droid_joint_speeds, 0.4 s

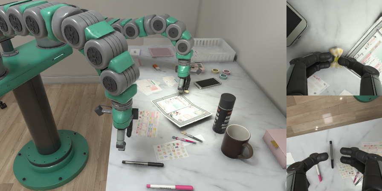R joints 2 23 4 5 -3 30 -116, 809 -314 844, 0 0 -100, -29 96 0, 26, tips 0 -22 130, 12 21 131, -12 21 130. L joints -1 33 0 -6 5 34 88, 891 182 751, 10 -8 -99, -6 -100 8, 14, tips 0 16 129, 12 -14 130, -12 -16 130. Camera 1047 -738 1364, -31 76 -58, 92 38 1

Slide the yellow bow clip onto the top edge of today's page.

[0.00, 0.00, 0.00, 0.00, 0.00, 0.00, 0.00, 0.79, 0.000, 0.000, 0.000, 0.000, 0.000, 0.000, 0.000, 0.000, 0.000, -0.21, 0.00, 0.14, 0.00, 0.02, 0.01, -0.15, 1.00, 0.000, 0.000, 0.000, 0.000, 0.000, 0.000, 0.000, 0.000, 0.000]
